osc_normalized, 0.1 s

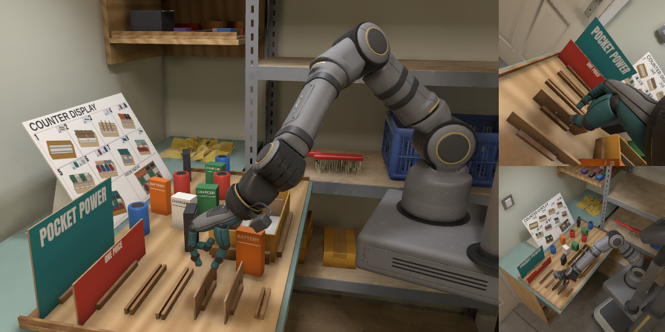R 373 414 75, 7 2 -100, 95 29 8, 7, tips 12 25 104, 13 54 106, 6 37 62. Base. Camera 5 933 461, 46 -83 -32, -87 -48 1

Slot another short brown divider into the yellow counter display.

[-0.001, -0.002, -0.042, 0.000, 0.000, 0.000, 0.82, 0.000, 0.000, 0.000, 0.000, 0.000, 0.000, 0.000, 0.000, 0.000, 0.000, 0.000, 0.000]
